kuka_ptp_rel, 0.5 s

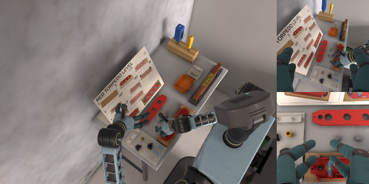R joints 0 17 -53 124 -14 -93 144, 357 -47 873, 49 0 -87, -1 -100 0, 27, tips 19 -21 131, 19 22 131, -19 21 131, -19 -21 131. L joints 40 37 -17 122 -91 91 -103, 435 83 1181, 17 -76 -63, -96 -28 9, 112, tips 19 66 131, 19 -66 131, -19 -66 131, -19 66 131. Torso joints 769. Base. Camera 115 412 2204, 31 -37 -88, -80 -60 -3

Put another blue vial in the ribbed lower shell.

R: PTP_REL {A1 0.45, A2 -9.35, A3 -7.65, A4 -8.92, A5 -6.01, A6 -1.47, A7 4.10}
R: GRIP(26.3)
L: PTP_REL {A1 0.13, A2 -0.06, A3 -0.07, A4 -0.07, A5 -0.02, A6 0.03, A7 0.05}
